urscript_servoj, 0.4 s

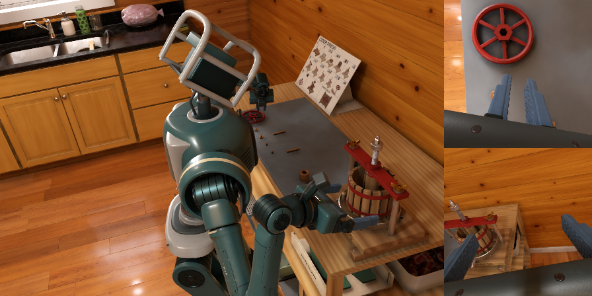R joints 15 44 50 142 -93 95 7, 353 -330 439, 87 39 -31, 41 -91 0, 110. L joints 98 112 -115 95 -124 68 84, 225 719 119, 0 47 -88, 100 0 0, 19. Torso joints 419. Base. Camera 131 -982 1047, -6 83 -55, 99 0 -10
servoj([0.2587, 0.7672, 0.8748, 2.4755, -1.6286, 1.6613, 0.1213]) # right
rq_move(0) # right
servoj([1.7150, 1.9480, -2.0058, 1.6495, -2.1631, 1.1847, 1.4694]) # left
rq_move(211) # left
set_torso([0.419])
set_base([0.000, 0.000, 0.0000])

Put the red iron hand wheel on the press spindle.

servoj([1.7044, 1.8455, -2.1098, 1.4163, -2.1144, 1.1465, 1.6528]) # left
set_base([0.000, 0.000, -0.0003])
